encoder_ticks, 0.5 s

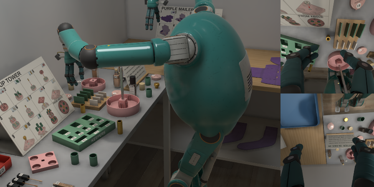R joints 91 100 -52 123 116 -101 -40, 335 -332 310, 0 -1 -100, 0 100 -1, 126, tips 0 -75 146, 12 74 147, -12 74 147. L joints 89 49 -61 77 -88 102 -43, 528 186 170, -14 1 -99, 0 -100 -1, 58, tips 0 44 146, 12 -32 147, -12 -32 147. Torso joints 468. Base. Camera -414 1702 914, 35 -84 -42, -93 -37 -4
3082,3186,1455,3446,3369,896,1588,126,0,-75,146,12,74,147,-12,74,147,3057,2608,1354,2928,1043,3214,1563,58,0,44,146,12,-32,147,-12,-32,147,468,0,0,2048

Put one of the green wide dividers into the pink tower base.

3082,3187,1455,3447,3370,897,1588,126,0,-75,146,12,74,147,-12,74,147,3061,2430,1302,2682,991,3153,1477,23,0,21,145,12,-15,146,-12,-15,146,468,0,0,2048
